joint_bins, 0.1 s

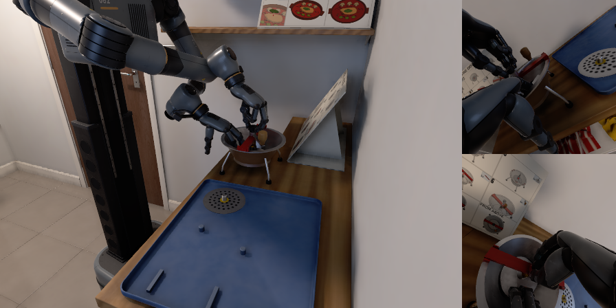R joints 69 23 -90 97 32 -78 103, 532 99 152, -2 1 -100, 100 -4 -2, 20, tips 18 29 123, 25 65 124, 6 68 124, -14 43 56. L joints 12 31 -68 108 -25 -82 92, 442 58 57, 17 4 -98, -95 -26 -17, 96, tips 17 13 122, 29 -106 123, 6 -106 124, -18 -107 121. Torso joints 822. Base. Camera 900 -638 467, -47 76 -45, 85 52 -1

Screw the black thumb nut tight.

126 114 135 112 135 105 154 15 128 128 128 128 128 128 128 128 128 128 128 128 128 128 128 128 128 128 128 255 128 128 128 128 128 128 128 128 128 128 128 128 128 128 128 128
